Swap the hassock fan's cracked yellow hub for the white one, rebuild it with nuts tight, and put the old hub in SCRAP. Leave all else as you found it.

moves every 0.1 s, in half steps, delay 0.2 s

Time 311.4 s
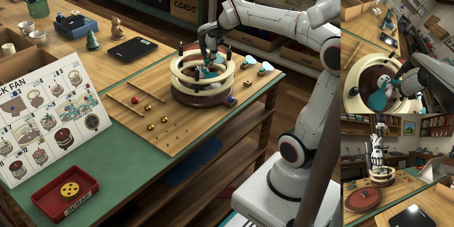C539 R532683563503600505462496592000t518551676i524582677m509564590r486560580l469559573e606611446

R501506502
R501506504
R501506504
R501506502
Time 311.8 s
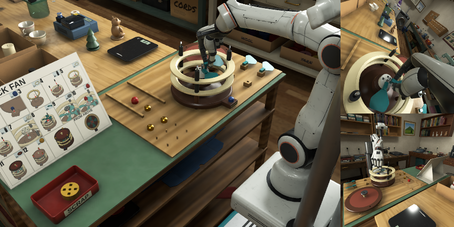C539 R533685563504600505463497593000t518551676i524582677m509564590r486560580l469559573e605611447

R502506499
hold
hold
hold
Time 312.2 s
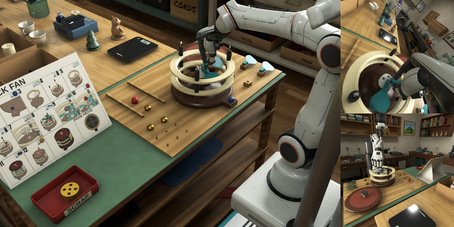C539 R533687564504600505463497593000t518551676i524582677m509564590r486560580l469559573e605611447

R500500500
R500504500
R500508500
R501510498
R501508498
